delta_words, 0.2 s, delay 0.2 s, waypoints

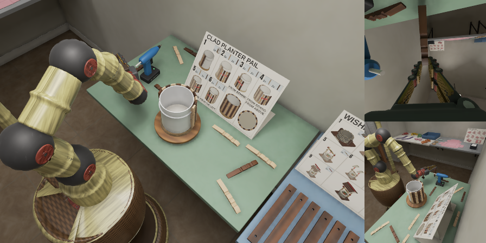R -306 846 918, -45 11 89, -89 -1 -45, 18. Base. Camera 1001, 0 83 55, 100 0 0

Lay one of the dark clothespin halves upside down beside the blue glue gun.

R right 2 down 8 tipaway 0 close 1 B500500500
